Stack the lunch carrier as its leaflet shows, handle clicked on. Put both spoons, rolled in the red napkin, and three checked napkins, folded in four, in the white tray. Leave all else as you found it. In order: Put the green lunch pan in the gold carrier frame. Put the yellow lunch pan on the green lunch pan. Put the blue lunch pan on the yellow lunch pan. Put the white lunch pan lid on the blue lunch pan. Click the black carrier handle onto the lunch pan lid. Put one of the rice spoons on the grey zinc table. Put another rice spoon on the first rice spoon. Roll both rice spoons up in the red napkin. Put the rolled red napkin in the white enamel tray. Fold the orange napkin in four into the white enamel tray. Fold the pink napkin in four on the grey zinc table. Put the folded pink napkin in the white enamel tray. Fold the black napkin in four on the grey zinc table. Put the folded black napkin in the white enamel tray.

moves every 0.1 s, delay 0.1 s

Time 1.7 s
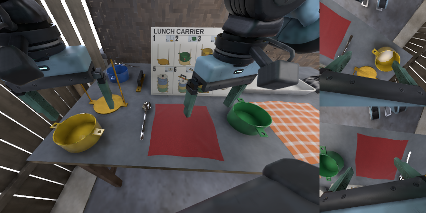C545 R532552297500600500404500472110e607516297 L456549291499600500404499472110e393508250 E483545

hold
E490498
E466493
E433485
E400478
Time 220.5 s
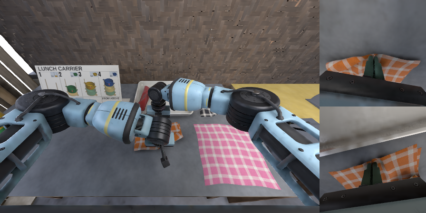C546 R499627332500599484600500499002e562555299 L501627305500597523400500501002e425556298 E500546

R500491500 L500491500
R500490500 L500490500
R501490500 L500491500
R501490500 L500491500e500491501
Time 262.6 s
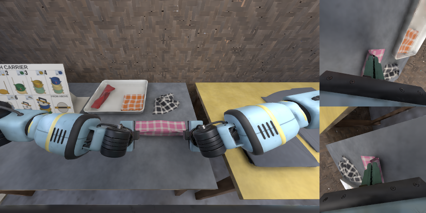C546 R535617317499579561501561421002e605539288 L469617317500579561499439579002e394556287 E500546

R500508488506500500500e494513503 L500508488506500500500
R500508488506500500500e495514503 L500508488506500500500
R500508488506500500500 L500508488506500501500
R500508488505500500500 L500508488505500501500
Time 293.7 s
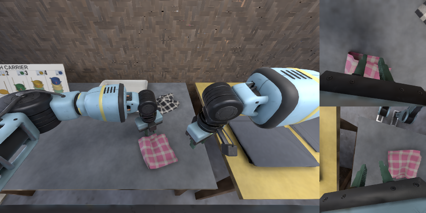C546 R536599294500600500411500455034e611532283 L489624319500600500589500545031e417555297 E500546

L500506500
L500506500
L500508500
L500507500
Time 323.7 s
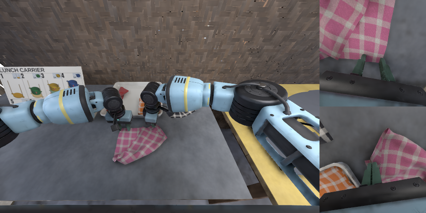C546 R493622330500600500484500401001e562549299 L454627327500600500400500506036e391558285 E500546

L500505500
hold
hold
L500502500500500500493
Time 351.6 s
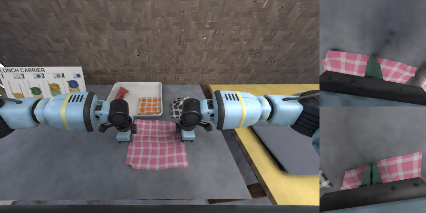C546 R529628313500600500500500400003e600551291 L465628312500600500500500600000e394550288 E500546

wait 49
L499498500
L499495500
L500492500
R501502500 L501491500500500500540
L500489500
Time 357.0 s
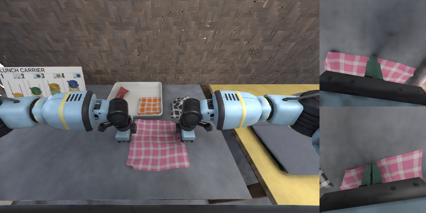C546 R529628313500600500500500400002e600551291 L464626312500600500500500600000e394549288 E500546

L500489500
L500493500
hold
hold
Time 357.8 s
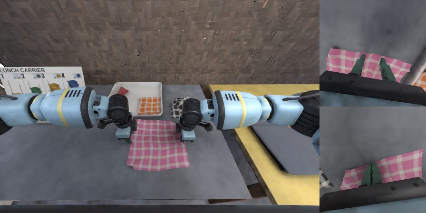C546 R529628313500600500500500400002e600551291 L466624314500600500500500600040e396549289 E500546

L500508500
L500508501
L500508501
L500507500
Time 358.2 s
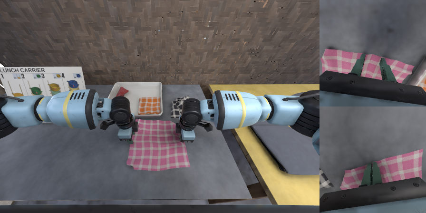C546 R529628313500600500500500400002e600551291 L466627314500600500500500600040e396551289 E500546

hold
L500503500
hold
hold
L500503499500500500493
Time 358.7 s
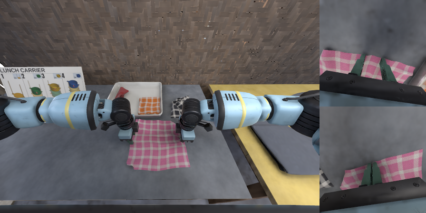C546 R529628313500600500500500400002e600551291 L466628314500600500500500600040e396551289 E500546

hold
L500503500
Le501497501
L500503500500500500496
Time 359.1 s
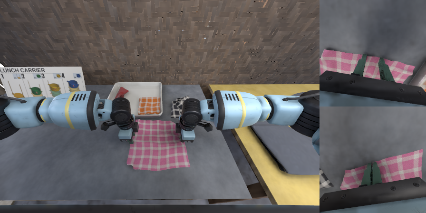C546 R529628313500600500500500400002e600551291 L466628314500600500500500600033e396551289 E500546

hold
hold
hold
L500503500500500501494
hold
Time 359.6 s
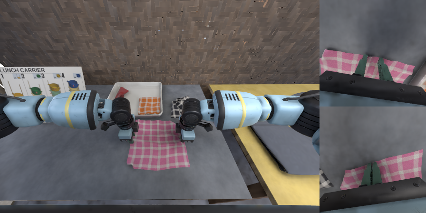C546 R529628313500600500500500400002e600551291 L466628314500600500500500600023e397550289 E500546

L500503500500500500500
hold
L500503500500500500495
hold
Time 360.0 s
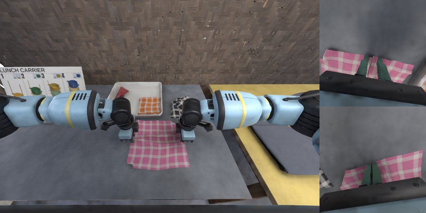C546 R529628313500600500500500400002e600551291 L466628314500600500500500600018e397550289 E500546

hold
hold
L499503500500500500495
hold
hold
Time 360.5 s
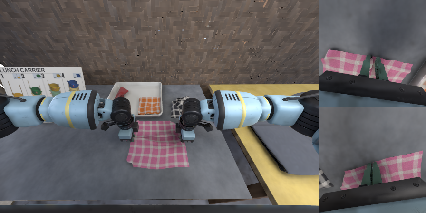C546 R529628313500600500500500400002e600551291 L466628314500600500500500600014e396550289 E500546

hold
L500503500500500500496
hold
hold
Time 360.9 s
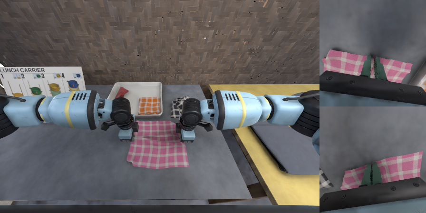C546 R529628313500600500500500400002e600551291 L466628314500600500500500600010e396550289 E500546

hold
L500503500500500500496
hold
L499503500500500500504
hold
L500503500500500501495
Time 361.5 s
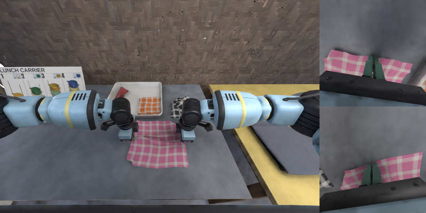C546 R529628313500600500500500400002e600551291 L466628314501600500500500600004e396550289 E500546

hold
hold
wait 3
R501498499 L499498498
R501493498 L498494497
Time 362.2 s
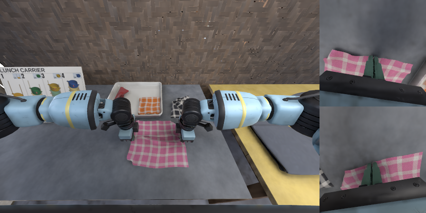C546 R529628313500600500500500400002e600551291 L466628314500600500500500600002e396550289 E500546

R501489498500501500500 L499490498500501500500
R502489497 L499488497
R502488494 L499487494
R501487492e505490498 L499487491
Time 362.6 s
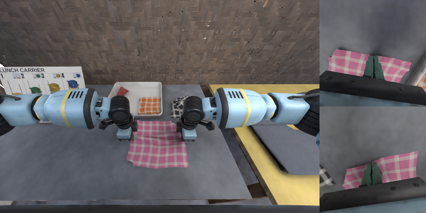C546 R530624312500600500499500400002e602548290 L465624312500600500501500600002e395548288 E500546

R501487491e505489498 L499487490
R502487490 L499487490
R502487490499499500500 L499487490499499500500
R502486492 L499486491
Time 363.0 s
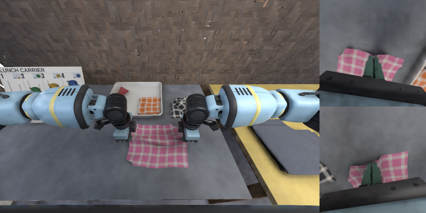C546 R530618308500600500499500400002e604545289 L465618308500600500501500600002e393545287 E500546

R502484496 L500484495
R501482499500500499500 L500482499
R501481501 L499481501
R500481502 L499481502
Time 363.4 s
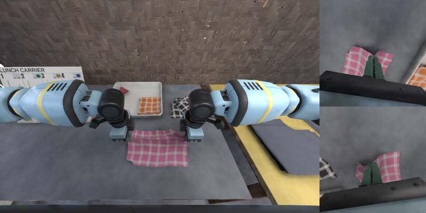C546 R531611306500600500500500400002e605541288 L465611306500600500500500600002e392541286 E500546

R501481502 L499481502e500487499
R501482503 L499481503
R501483508 L499482507
R500484513e499490500 L499484513
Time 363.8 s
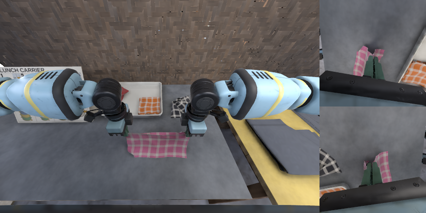C546 R531603308500600500500500400002e605537288 L465603308500600500500500600002e391537286 E500546

R500485516e496490501 L500485516
R500486517500499500500e496491501 L500485516
R500485517 L500485515
R500485516 L500486515
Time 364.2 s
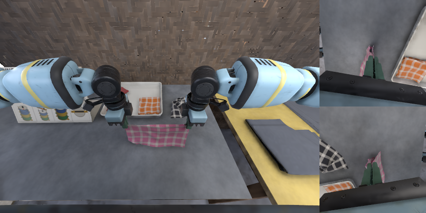C546 R531596315500600500500500400002e603534288 L465596314500600500500500600002e393534287 E500546

R500485516 L500485516
R500486516 L500486516
R501491516501500500500 L500491515501499500500
R500496516502500500500 L499496515502499500500
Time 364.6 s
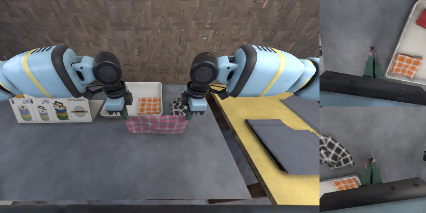C546 R531590322500600500500500400002e601532289 L465590321500600500500500600002e396532288 E500546

R500499516503500500500 L499499515503500500500
R500500515503500500500 L499500515503500500500
R500500515503500500500 L500500515503500500500
R500499515 L500499515
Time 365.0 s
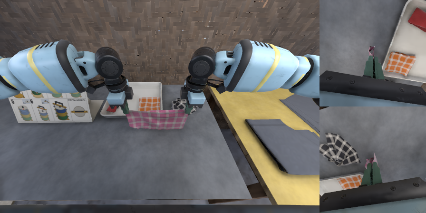C546 R531590328499600503501503400002e599532290 L465590328500600503499497600002e397533289 E500546

R500499515502499500500 L500499515502500500500
R501500515503499500500 L500499515503499500500e505496502
R501500516503500499500 L500499515
R501499514502500499500 L500499514503500500500
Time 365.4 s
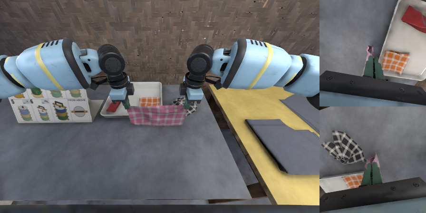C546 R531590335499600507501507400002e597533291 L465590334500600507499493600002e400532290 E500546

R500500509501500500500 L499501508
L499500503
hold
hold
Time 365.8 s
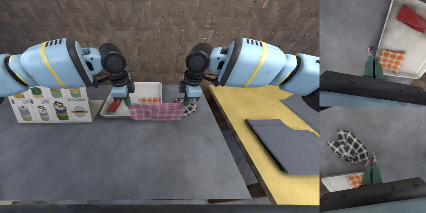C546 R531590338500600508501508400002e596533292 L465590337500600509499491600002e400532290 E500546

hold
hold
hold
hold
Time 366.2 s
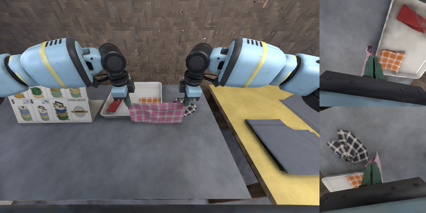C546 R531590338500600508501508400002e597533292 L465590337500600509499491600002e400532290 E500546

hold
hold
hold
hold
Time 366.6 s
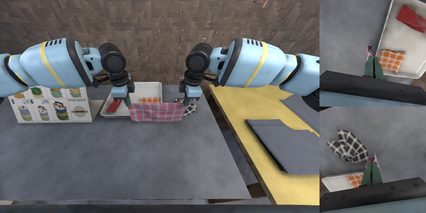C546 R531590338500600508501508400002e597533292 L465590337500600509499491600002e400532290 E500546

hold
hold
hold
hold
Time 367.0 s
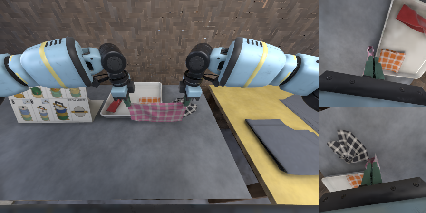C546 R531590338500600508501508400002e597533292 L465590337500600509499491600002e400532290 E500546

hold
hold
hold
R500505504503500500500 L500505504503500500500
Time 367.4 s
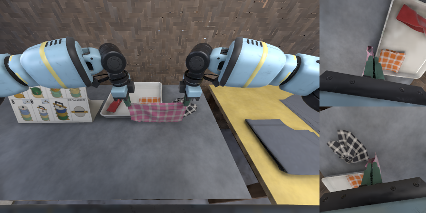C546 R531590338500600508501508400002e597533292 L465590337500600509499491600002e400532290 E500546

R500510507506500500500 L500510508505500501500
R500512503506500500500e505501498 L499512503506500501500
R501510497506500500500 L500510496506500500500
R501509492505500500500 L500509492505500500500
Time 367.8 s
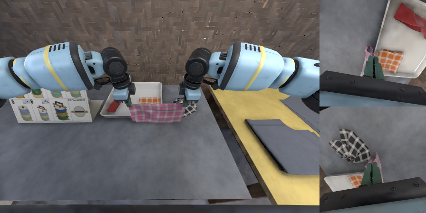C546 R531593339499599515501515401002e598533291 L465593338499599515499484599002e398534289 E500546

R500508491505500500500 L500509491505500500500
R500511490505500500500 L500512490505500500500
R500512489505500500500 L499513489505500500500e493501496
R500513488505500500500 L499512489506500500500
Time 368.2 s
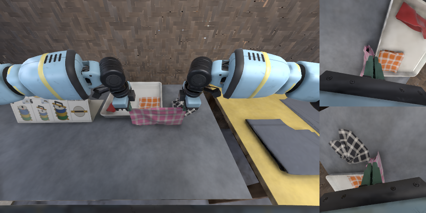C546 R531597335499597523501523403002e601535289 L465597334500597523499477597002e395535288 E500546

R500513488506500500500 L500511489506500500500
R500513488506500500500 L500513488506500500500
R501512489506500500500 L500513489506499501500
R501512489506500500500 L499513489506499501500
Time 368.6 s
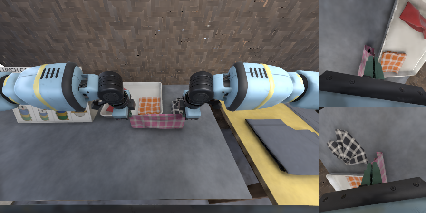C546 R531602330499595532501532405002e604537288 L465603329500595532499468595002e393537287 E500546

R500513488506500500500 L500512488506500500500
R500513488506500500500 L500512488506500500500
R500512488507501500500 L499513488507500500500
R501512487507501500500e500505500 L499513487507500500500
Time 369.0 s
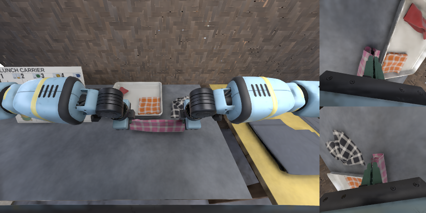C546 R531608325499591540501540409002e606541288 L465608324500592540499460592002e391540286 E500546

R501512487507500500500 L500512487508500501500
R500512487508500500500 L499512488508500501500
R501513487508500499500 L500513488508500501500
R501513488507500499500 L499513487507500500500
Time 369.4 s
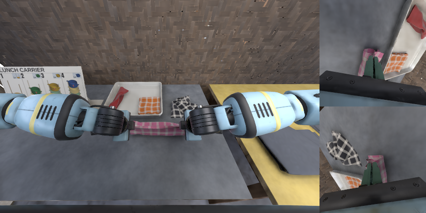C546 R531613319499586551501551414002e605544288 L465613319499586550499450586002e391545286 E500546

R500512488507500500500 L500512487507500500500
R500511487508500500500 L499511487508500501500
R501511486509500500500 L500511487509500501500e506512503
R500511486509500500500 L500511486509500500500
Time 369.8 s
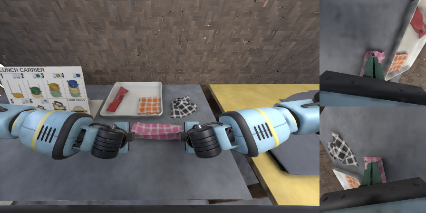C546 R531618314499580560501560420002e604550288 L465618313499580560499440580002e392551286 E500546

R500510486508500500500 L500510486509500500500
R500510486508500500500 L499511486508499501500
R501509487508501500500 L500510487508499501500
R501506492505501500500 L500506492505500500500
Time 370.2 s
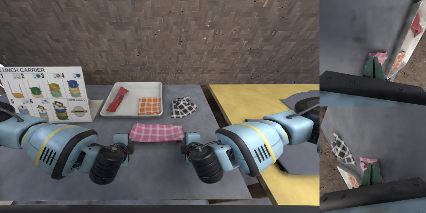C546 R531622308499572570501570428002e602558289 L465623307499572569499430572002e395558287 E500546

hold
hold
hold
hold
R500500500500500499516 L500500500500500500516
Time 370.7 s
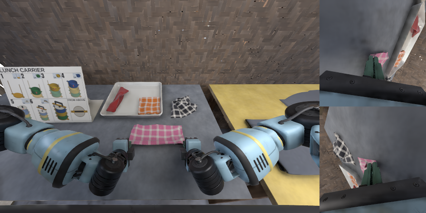C546 R531623306499570572500572430002e601559289 L465623306499570572499428570002e395559287 E500546

R500500499 L500500499
R500500497500500500500 L500500497500500500512
R500499494498500501500 L500499494499500500500
R500498493497500500500e500495501 L500498493497500500500
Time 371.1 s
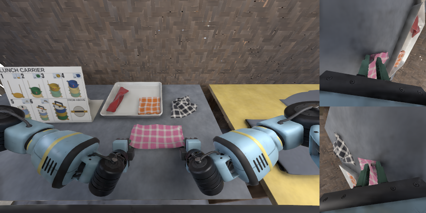C546 R531623306499570572501572430018e601559289 L465623305499570571499429570018e395560287 E500546

R500498493496500500500 L500497493495500500500
R499497494495500500504 L500497494494500500503
R500496495492500500500 L500496496492500500500
R501493497489500500500 L500493497490500500500
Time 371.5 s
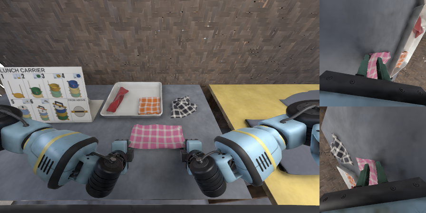C546 R531622303499575567501567425022e602557289 L465623302499575566499434575021e394557287 E500546

R501492498488500500500 L500491498489500500500
R500492499488500499504 L500492499488500500505
R500491501487500499500 L499491501487500499500e493481497
R501488502485500500503 L499489502485500499503
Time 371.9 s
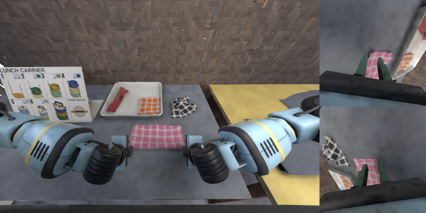C546 R531619302500585552501552415026e605550288 L464619301499585552499448585026e391551286 E500546

R501487503485500500500 L500487503484500500500
R501487503484500500500e506483497 L500486503484500500500
R501488503484499500500e502482498 L500487503484500499500
R500488503485500500500e502487499 L499488503485500499500
